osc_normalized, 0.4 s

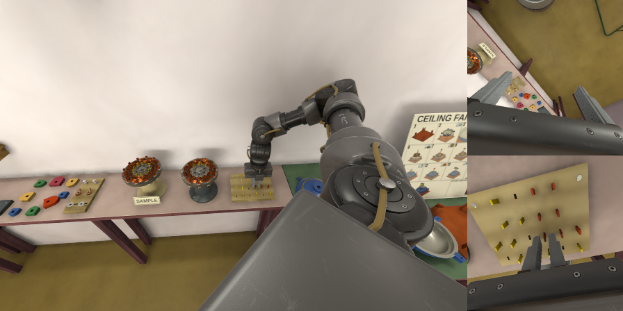R 382 -490 48, -1 0 -100, -67 -74 0, 14. L 583 245 498, 0 0 -100, 0 100 0, 110. Base. Head -46 43. Camera 108 -60 694, 51 -53 -68, -72 -69 0

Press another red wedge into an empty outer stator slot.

[0.002, 0.001, -0.018, 0.000, 0.000, 0.000, 0.75, 0.000, 0.000, 0.000, 0.000, 0.000, 0.000, -1.00, 0.000, 0.000, 0.000, 0.000, 0.000]
